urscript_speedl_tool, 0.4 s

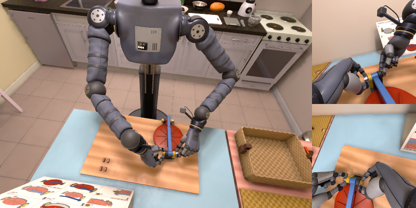R 69 697 269, 65 57 50, -1 67 -74, 6, tips 17 32 124, 16 61 125, 6 43 66, -10 40 59, -21 39 53. L 141 697 275, -50 82 -27, 1 32 95, 5, tips 16 -33 124, 16 -62 125, 7 -44 67, -9 -41 60, -21 -40 54. Camera 770, 4 77 63, 100 -5 0

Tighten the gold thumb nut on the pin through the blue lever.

speedl(in_tool([0.000, 0.000, 0.000, -0.48, 0.00, -0.40]), a=5) # right
rq_move(226) # right
set_thumb([0.000, -0.036, 0.009]) # right
set_index([-0.004, 0.035, 0.009]) # right
set_middle([0.001, 0.000, 0.003]) # right
set_ring([0.000, 0.000, 0.000]) # right
set_little([-0.001, 0.000, 0.003]) # right
speedl(in_tool([-0.002, -0.004, 0.004, -0.54, 0.01, -0.30]), a=5) # left
rq_move(227) # left
set_thumb([0.001, 0.030, 0.006]) # left
set_index([-0.002, -0.026, 0.006]) # left
set_middle([-0.001, 0.000, 0.004]) # left
set_ring([0.000, 0.000, 0.004]) # left
set_little([-0.001, 0.000, 0.004]) # left
